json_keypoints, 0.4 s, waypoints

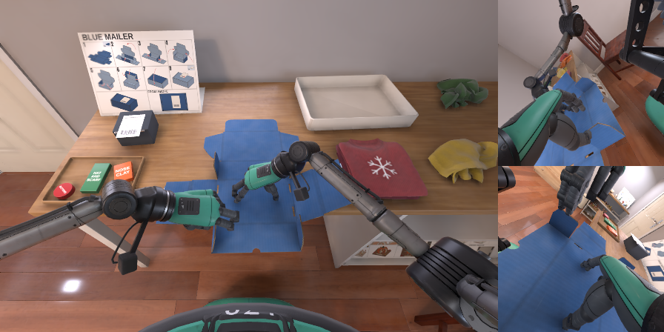R 425 -22 15, 1 3 -100, -2 100 3, 96, tips 15 -12 122, 24 106 124, 6 106 126, -10 40 66, -21 39 60. L 304 75 97, 18 -21 -96, -2 98 -22, 44, tips 15 -22 124, 24 -76 125, 6 -84 125, -10 -40 66, -21 -39 60. Base. Head 0 49. Camera 98 -1 586, 62 0 -79, 0 -100 0
{"right": {"points": [423.7, -26.0, 134.9, 426.2, -79.8, 13.0, 423.9, 36.1, 17.0], "thumb": [15.2, -12.4, 122.2], "index": [23.6, 105.7, 124.3], "middle": [6.4, 106.4, 125.6], "ring": [-9.7, 39.9, 66.2], "little": [-21.3, 38.6, 59.7]}, "left": {"points": [282.3, 100.5, 212.0, 303.3, 106.1, 89.8, 304.4, 44.1, 103.6], "thumb": [14.8, -21.6, 124.1], "index": [23.5, -76.5, 125.2], "middle": [6.0, -83.7, 125.2], "ring": [-9.7, -39.8, 65.9], "little": [-20.9, -38.6, 59.8]}, "base": [0.0, 0.0, 0.000], "head": [0.000, 0.852]}

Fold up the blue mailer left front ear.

{"right": {"points": [423.1, -23.5, 117.8, 423.8, -80.5, -2.6, 422.7, 35.5, -1.7], "thumb": [14.1, -8.0, 123.3], "index": [23.6, 105.8, 124.2], "middle": [4.2, 111.4, 126.1], "ring": [-9.8, 39.9, 66.1], "little": [-21.0, 38.7, 60.0]}, "left": {"points": [249.1, 99.2, 193.3, 295.4, 130.1, 82.6, 295.2, 68.6, 82.4], "thumb": [14.7, -19.6, 124.0], "index": [23.5, -73.4, 125.2], "middle": [6.5, -75.3, 125.3], "ring": [-9.7, -39.9, 65.9], "little": [-20.6, -38.5, 60.0]}, "base": [-0.1, 0.2, 0.000], "head": [-0.001, 0.849]}
